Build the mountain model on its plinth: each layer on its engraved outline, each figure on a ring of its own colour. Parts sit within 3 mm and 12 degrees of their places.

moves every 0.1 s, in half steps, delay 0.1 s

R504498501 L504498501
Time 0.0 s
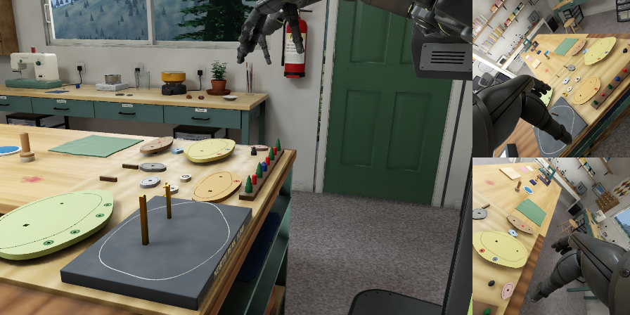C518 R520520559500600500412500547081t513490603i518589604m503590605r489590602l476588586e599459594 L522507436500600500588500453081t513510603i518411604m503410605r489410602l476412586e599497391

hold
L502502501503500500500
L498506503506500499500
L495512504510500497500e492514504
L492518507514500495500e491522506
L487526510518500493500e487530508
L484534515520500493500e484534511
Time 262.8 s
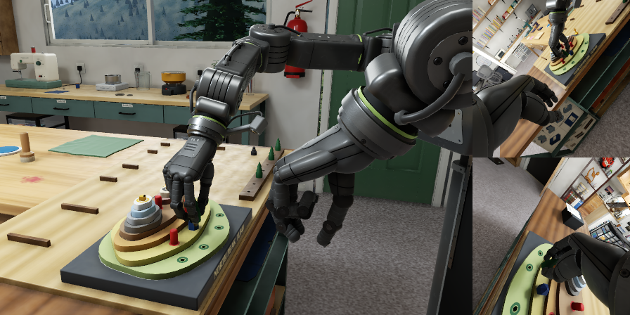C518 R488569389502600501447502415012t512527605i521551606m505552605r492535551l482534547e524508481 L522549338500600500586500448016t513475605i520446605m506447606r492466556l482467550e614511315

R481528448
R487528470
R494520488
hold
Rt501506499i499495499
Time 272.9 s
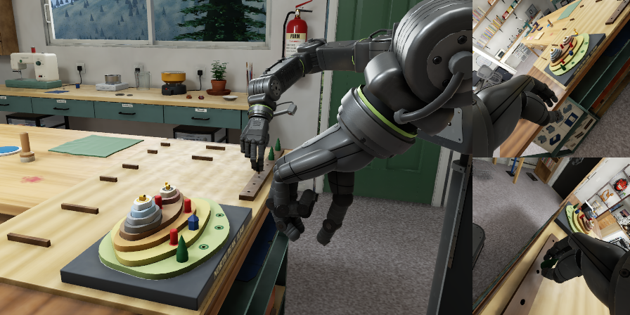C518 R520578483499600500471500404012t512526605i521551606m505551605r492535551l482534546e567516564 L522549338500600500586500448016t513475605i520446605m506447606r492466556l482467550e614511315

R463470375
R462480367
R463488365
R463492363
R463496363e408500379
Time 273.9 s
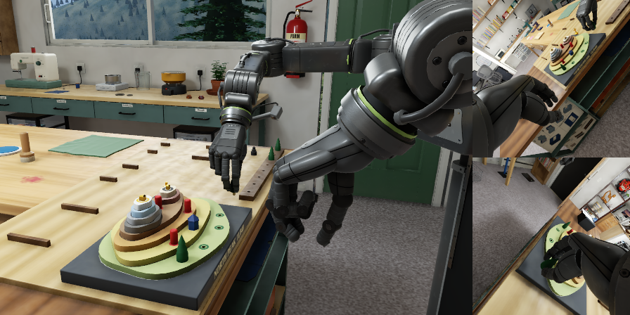C518 R503572428500600501471501404012t512526605i521551606m505551605r492535551l482534546e528516522 L522549338500600500586500448016t513475605i520446605m506447606r492466556l482467550e614511315

R463502368e477508366
R464504374e487506366
R468504389
R472506407
R480508430
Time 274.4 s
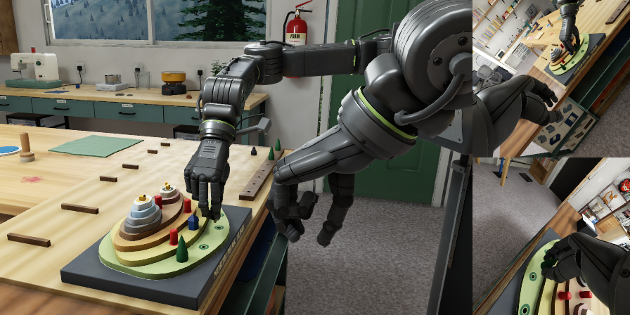C518 R495573400501600501471501404012t512526605i521551606m505551605r492535551l482534546e523518493 L522549338500600500586500448016t513475605i520446605m506447606r492466556l482467550e614511315

R487510453t502506499
R493508475
R496504492
hold
hold
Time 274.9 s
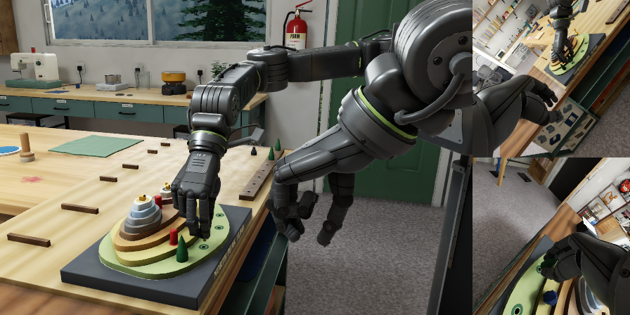C518 R492574389500600500471500404012t513526605i521551606m505551605r492535551l482534546e524520481 L522549338500600500586500448016t513475605i520446605m506447606r492466556l482467550e614511315

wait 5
R502498504
hold
hold
hold
R501502506497500498500
R502506507495500496500
R501512506
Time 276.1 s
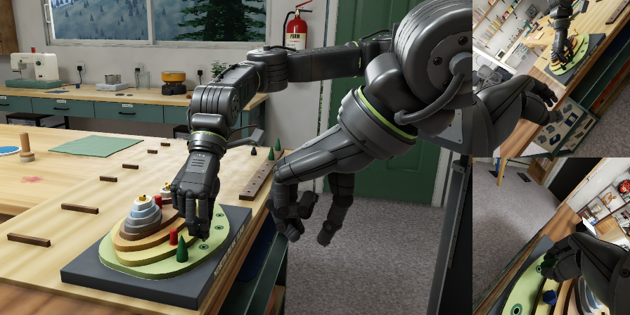C518 R491575390500600500471500404012t513526605i521551606m505551605r492535551l482534546e524521481 L522549338500600500585500448016t513475605i520446605m506447606r492466556l482467550e614511315

R502514504
R500514503
R503512502
R503508502
hold
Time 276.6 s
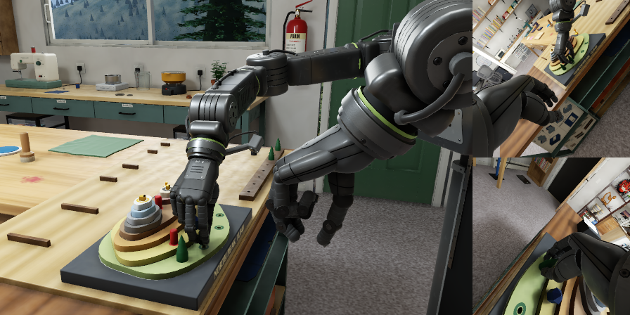C518 R491578390501600498471498404012t513526605i521551606m505551605r492535551l482534546e524523482 L522549338500600500585500448016t513475605i520446605m506447606r492466556l482467550e614511315

hold
hold
R500502503
R500504503t500504499m500499500
R500506503t500501500i500499500
Rt500499500i500501500m500501500
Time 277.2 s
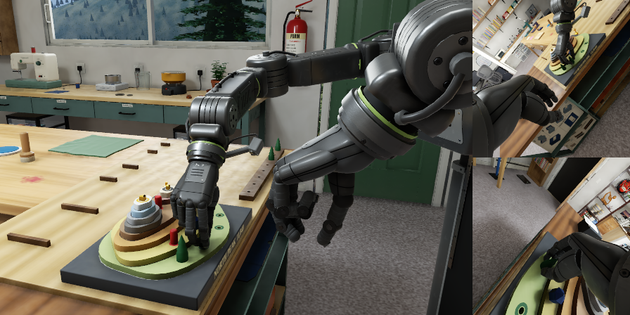C518 R491579390501600498471498404012t513526605i521551606m505551605r492535551l482534546e524524482 L522549338500600500586500448016t513475605i520446605m506447606r492466556l482467550e614511315

Rt500499500i500502500m500501500
Rt500498500i500502500m500502500
R503498502t500497500i500503500m500503500
R503494502t500495500i500506500m500505500r500500501l500500501
R503476502t500497500i499504500m500503500r500500502
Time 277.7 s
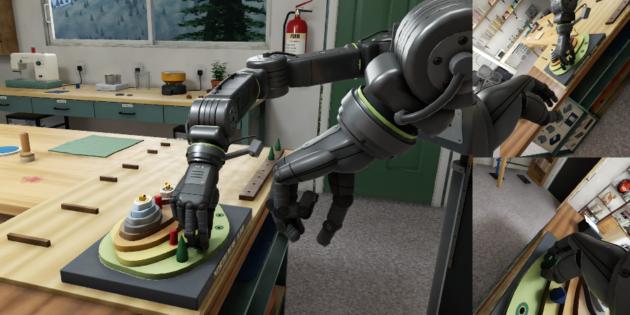C518 R491579390501600498471498404018t512523605i521554606m505554606r492535551l482534546e524524482 L522549338500600500585500448016t513475605i520446605m506447606r492466556l482467550e614511315

R503456502t500500499i499501500m500500499r500499502
R503444502t500498499i499502499m500503499r500499502l500500501
R504444505m500503500r500500502l500500501
R506452519r500500502l500500501e496470522
R513464540l500500501
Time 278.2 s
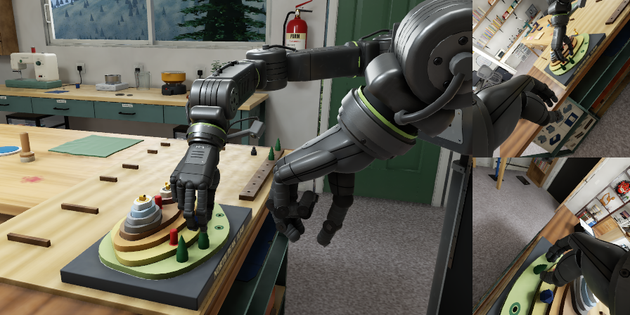C518 R492570390501600498471498404026t512520604i520559605m505559605r492534554l482534548e523520483 L522549338500600500585500448016t513475605i520446605m506447606r492466556l482467550e614511315

R522472571l501499502
R530482600
R536486619
R541492630e515486631
R542494631501500498500
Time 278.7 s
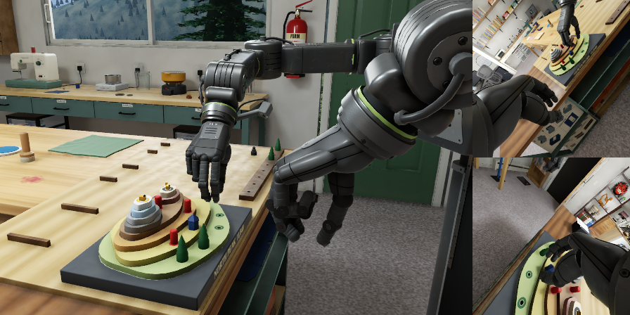C518 R497565408500600497471498404028t512519604i520559605m505559605r492534555l483533550e523515500 L522549338500600500585500448016t513475605i520446605m506447606r492466556l482467550e614511315

R544496632
R542498631
R543500634
R543502634504500498500
R543502634e571496613
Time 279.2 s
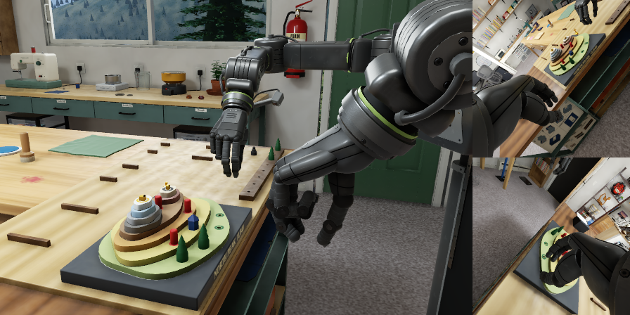C518 R505565436500600497471498404028t512519604i520559605m505559605r492534555l483533550e530514528 L522549338500600500585500448016t513475605i520446605m506447606r492466556l482467550e614511315

R542500631e580494607
R542500631e589496601
R542500631e600500597
R542500631e609500591
R542500631
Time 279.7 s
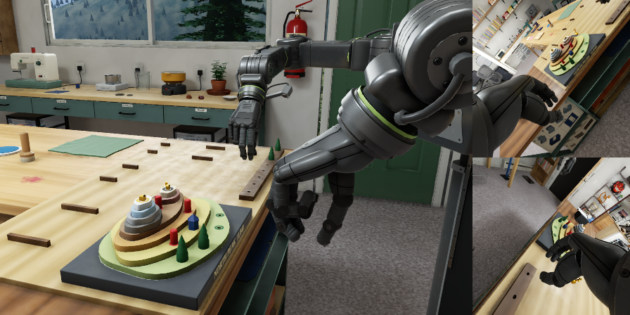C518 R514565464500600499470499404028t512519604i520559605m505559605r492534555l483533550e548513552 L522549338500600500585500448016t513475605i520446605m506447606r492466556l482467550e614511315

R542500631503500500500
R542502631
R542502631
R542504631
R542506631
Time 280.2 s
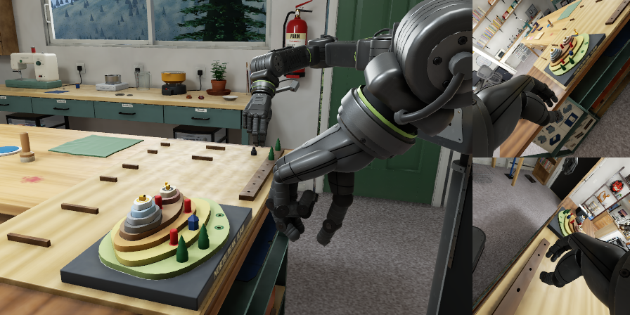C518 R522565492499600499470499405028t512519604i520559605m505559605r492534555l483533550e575513567 L522549338500600500585500448016t513475605i520446605m506447606r492466556l482467550e614511315

R540510627e614500515
R537514617e600502507
R532520604503500500500e579506501
R527524585
R520530560
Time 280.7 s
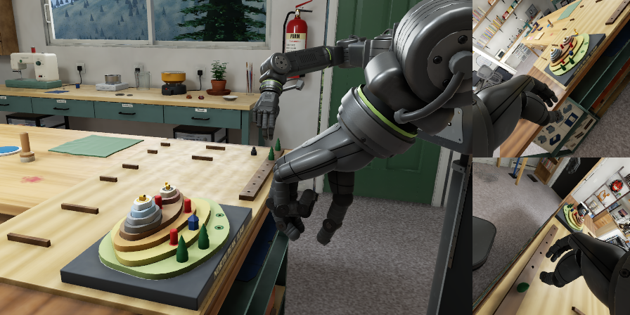C518 R530568516500600500470500405028t512519604i520559605m505559605r492534555l483533550e599513571 L522548338500600500585500448016t513475605i520446605m506447606r492466556l482467550e614511315

R514528538
R507520520
hold
hold
hold
